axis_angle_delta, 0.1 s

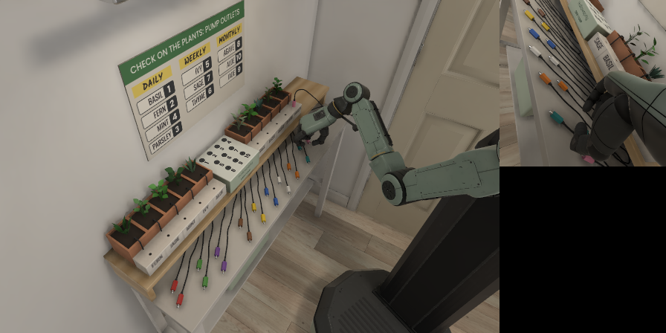R 32 -587 56, -2 -16 -99, 90 -43 5, 12, tips 22 34 129, 23 78 131, 8 52 89, -13 48 79. Base. Camera 733 48 884, -39 -57 -72, -83 56 0

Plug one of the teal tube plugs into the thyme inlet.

position: 0.5 1.3 -2.1; rotation: 0.94 -0.32 -0.13 11.5; gripper: 1.2; thumb: 0.0 -0.1 0.0; index: 0.0 0.0 0.0; middle: 0.0 0.0 0.0; ring: 0.0 0.0 0.0
base: 0.0 0.0 0.0
